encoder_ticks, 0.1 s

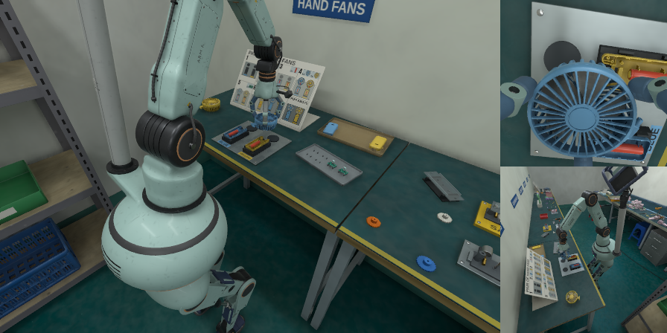R joints -12 14 113 -4 44 -144, 407 81 111, 0 -2 -100, -93 37 0, 83, tips 0 -51 147, 43 24 146, -43 24 147. Torso joints 258. Base. Camera -263 -483 572, 56 54 -63, 70 -72 0
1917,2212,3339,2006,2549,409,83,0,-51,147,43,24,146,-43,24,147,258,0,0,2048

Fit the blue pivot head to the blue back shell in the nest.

1847,2251,3279,1997,2568,381,69,0,-42,146,30,18,145,-30,18,145,258,0,0,2048
